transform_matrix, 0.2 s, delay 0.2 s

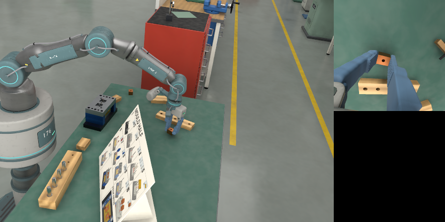R 716 156 32, -7 3 -100, -91 40 8, 29. Base. Camera 906 -1093 924, -14 83 -53, 97 23 11
matrix: -0.398 -0.915 -0.072 0.716 -0.917 0.396 0.034 0.156 -0.002 0.079 -0.997 0.032; gripper: 0.029
base: 0.000 0.000 0.000

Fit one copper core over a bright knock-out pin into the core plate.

matrix: -0.318 -0.945 -0.077 0.634 -0.948 0.317 0.029 0.161 -0.003 0.083 -0.997 0.060; gripper: 0.000
